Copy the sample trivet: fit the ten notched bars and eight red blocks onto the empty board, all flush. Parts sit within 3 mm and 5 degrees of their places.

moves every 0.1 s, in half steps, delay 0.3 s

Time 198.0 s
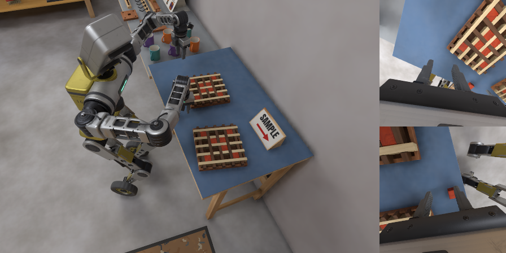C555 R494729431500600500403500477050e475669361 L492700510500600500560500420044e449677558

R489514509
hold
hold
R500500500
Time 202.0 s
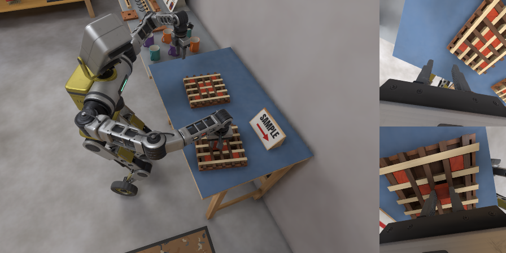C555 R537729381500600500401500487030e472673350 L492700510500600500560500420044e449677558

R499502497
R499506497500502500500
R499510497
R500512500
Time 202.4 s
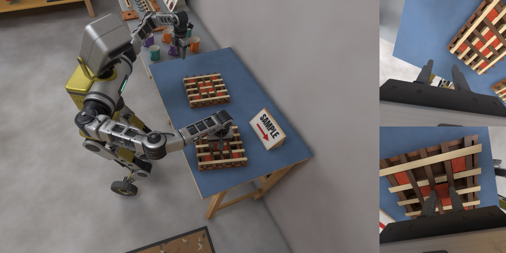C555 R538730381500600500401500487030e472674350 L492700510500600500560500420044e449677558

R500512500
R500512500
R500512500
R500510500
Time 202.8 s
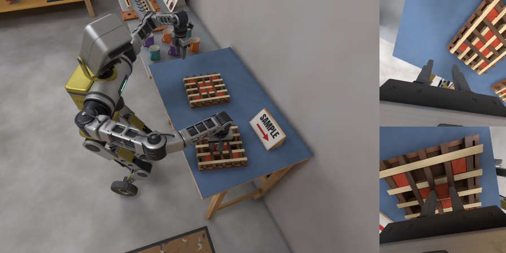C555 R538732380500600500401500488030e472675350 L492700510500600500560500420044e449677558

R500510500
R500508500
R500506500
hold
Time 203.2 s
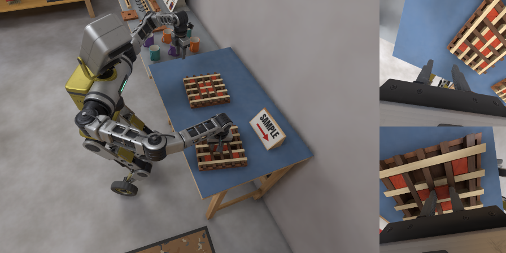C555 R538735380500600500401500488030e472676350 L492700510500600500560500420044e449677558

hold
R500500500500500500520
hold
hold
